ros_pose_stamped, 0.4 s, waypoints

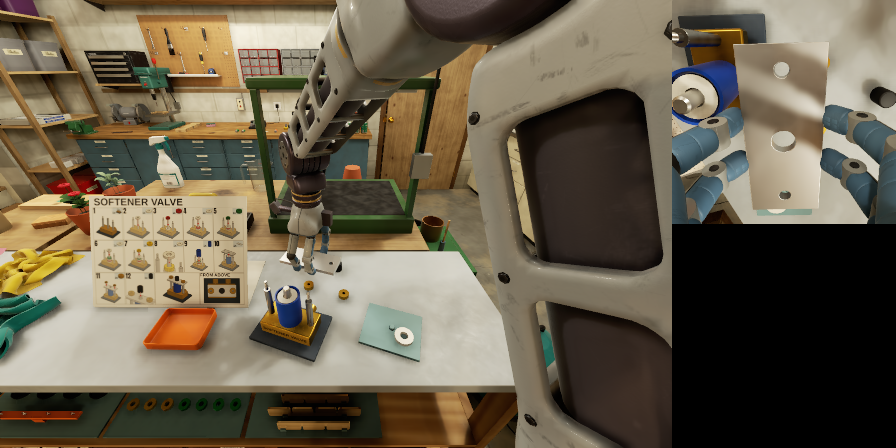R 733 249 172, 0 0 -100, 95 -33 0, 53, tips 18 -34 146, 18 34 146, -18 34 146, -18 -35 146. Camera 288 190 551, 84 0 -54, 0 -100 0
pose: {position: {x: 0.7327, y: 0.2495, z: 0.1720}, orientation: {x: -0.814, y: -0.581, z: -0.002, w: 0.002}}
gripper: {position: 0.0526}
thumb: {thumb_x: 0.0184, thumb_y: -0.0344, thumb_z: 0.1463}
index: {index_x: 0.0184, index_y: 0.0341, index_z: 0.1463}
middle: {middle_x: -0.0184, middle_y: 0.0340, middle_z: 0.1463}
ring: {ring_x: -0.0184, ring_y: -0.0345, ring_z: 0.1462}

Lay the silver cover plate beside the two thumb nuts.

pose: {position: {x: 0.7770, y: 0.2199, z: 0.0857}, orientation: {x: -0.814, y: -0.581, z: -0.003, w: -0.001}}
gripper: {position: 0.0376}
thumb: {thumb_x: 0.0184, thumb_y: -0.0211, thumb_z: 0.1434}
index: {index_x: 0.0184, index_y: 0.0146, index_z: 0.1416}
middle: {middle_x: -0.0184, middle_y: 0.0152, middle_z: 0.1423}
ring: {ring_x: -0.0184, ring_y: -0.0149, ring_z: 0.1415}
